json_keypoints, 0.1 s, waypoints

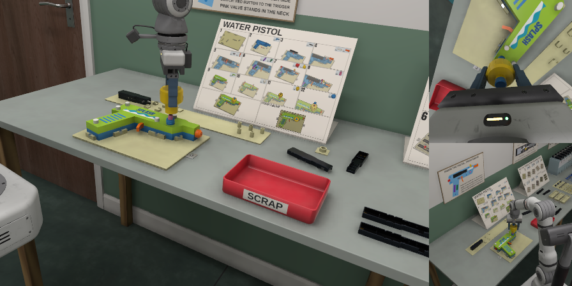R 497 -147 107, 2 0 -100, 68 73 1, 56. Base. Camera -129 -692 397, 75 49 -44, 57 -82 8
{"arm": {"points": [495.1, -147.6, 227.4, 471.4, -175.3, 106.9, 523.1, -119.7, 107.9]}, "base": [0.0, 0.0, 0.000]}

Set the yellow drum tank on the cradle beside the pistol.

{"arm": {"points": [440.3, -173.5, 227.4, 420.7, -197.0, 107.1, 464.2, -150.6, 107.7]}, "base": [-0.3, 0.0, 0.000]}
